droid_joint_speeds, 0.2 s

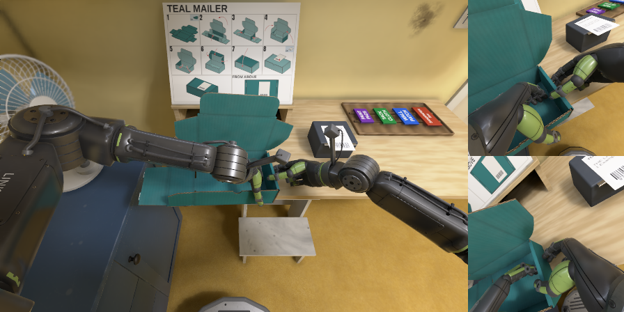R joints 32 54 -48 114 61 -46 103, 464 -115 913, 2 91 -42, 76 -29 -58, 46, tips 16 16 125, 23 77 125, 7 76 126, -10 41 66, -22 39 60. L joints 85 17 -105 107 49 -62 109, 424 -72 898, -18 -32 -93, -98 5 18, 74, tips 15 -1 125, 21 -91 126, 4 -91 125, -12 -90 121, -28 -93 108. Torso joints 443. Base. Head 0 49. Camera 98 -1 1410, 66 0 -75, 0 -100 0

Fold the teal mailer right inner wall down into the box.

[0.00, -0.03, 0.00, 0.03, -0.06, -0.03, 0.06, 0.68, -0.005, 0.005, -0.005, 0.000, 0.000, 0.000, 0.000, 0.000, 0.000, 0.000, 0.000, 0.000, 0.000, 0.000, 0.000, 0.00, 0.00, 0.00, 0.00, 0.00, 0.00, 0.00, 0.23, 0.000, 0.000, 0.000, 0.000, 0.000, 0.000, 0.000, 0.000, 0.000, 0.000, 0.000, 0.000, 0.000, 0.000, 0.000, 0.000, 0.000, 0.000, 0.00, 0.00, 0.00]
